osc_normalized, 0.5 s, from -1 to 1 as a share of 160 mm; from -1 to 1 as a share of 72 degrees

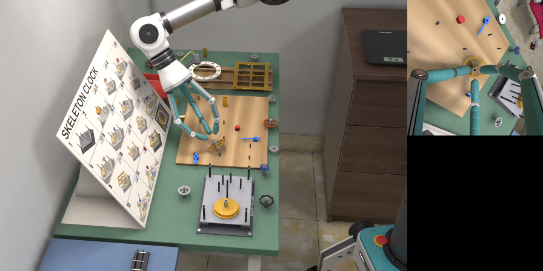R 613 -124 55, -44 39 -81, 6 91 41, 20, tips 0 -17 200, 14 8 200, -14 8 200. Base. Camera 770 931 946, -10 -76 -65, -99 15 -2

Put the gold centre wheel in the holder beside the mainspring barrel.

[-0.056, 0.042, -0.098, -0.004, -0.001, -0.006, 0.76, 0.000, 0.000, 0.000, 0.000, 0.000, 0.000, 0.000, 0.000, 0.000, 0.000, 0.000, 0.000]
